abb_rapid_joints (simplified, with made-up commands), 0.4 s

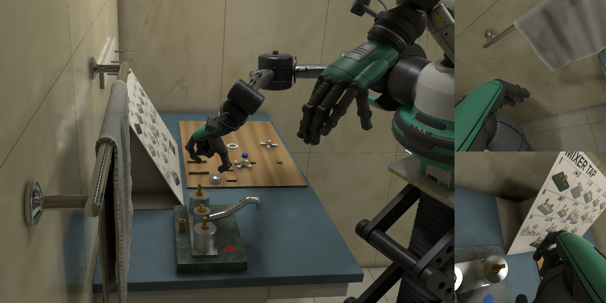R joints 94 36 -83 89 54 -113 104, 568 -222 150, -14 -4 -99, 46 -89 -3, 34, tips 16 12 115, 16 79 110, 6 43 74, -10 40 66, -21 39 60. L joints 99 40 -45 93 62 -108 37, 561 205 403, 0 0 -100, -100 0 0, 96, tips 15 12 123, 21 -106 124, 4 -106 125, -13 -107 122, -28 -104 102. Torso joints 212. Base. Camera 1053 780 669, -43 -81 -39, -89 45 5
T_ROB_R: MoveAbsJ [94.1,36.1,-82.8,88.8,54.4,-113.4,104.1], v10, fine, tool0;
T_ROB_R: g_MoveTo 34.0;
T_ROB_R: Set_thumb [15.5,11.9,114.9];
T_ROB_R: Set_index [15.7,78.6,110.0];
T_ROB_R: Set_middle [5.9,43.1,74.3];
T_ROB_R: Set_ring [-9.7,40.1,66.3];
T_ROB_R: Set_little [-21.0,39.2,59.8];
T_ROB_L: MoveAbsJ [99.2,39.8,-45.4,92.6,61.9,-107.9,37.2], v10, fine, tool0;
T_ROB_L: g_MoveTo 96.0;
T_ROB_L: Set_thumb [15.1,12.0,123.1];
T_ROB_L: Set_index [21.1,-105.7,124.2];
T_ROB_L: Set_middle [4.0,-106.2,125.3];
T_ROB_L: Set_ring [-12.5,-106.9,121.5];
T_ROB_L: Set_little [-28.1,-104.4,102.2];
Set_torso [212.2];
Set_base [0.0,0.0,0.0];

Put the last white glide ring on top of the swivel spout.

T_ROB_R: MoveAbsJ [99.5,59.2,-89.6,110.1,58.7,-106.8,107.6], v300, fine, tool0;
T_ROB_R: g_MoveTo 27.7;
T_ROB_R: Set_thumb [15.3,16.9,108.1];
T_ROB_R: Set_index [15.7,77.1,107.8];
T_ROB_R: Set_middle [5.9,43.1,74.2];
T_ROB_R: Set_ring [-9.8,40.6,65.7];
T_ROB_R: Set_little [-21.6,39.2,59.3];
T_ROB_L: MoveAbsJ [99.6,39.7,-45.4,92.6,61.9,-108.2,37.2], v10, fine, tool0;
Set_torso [210.4];
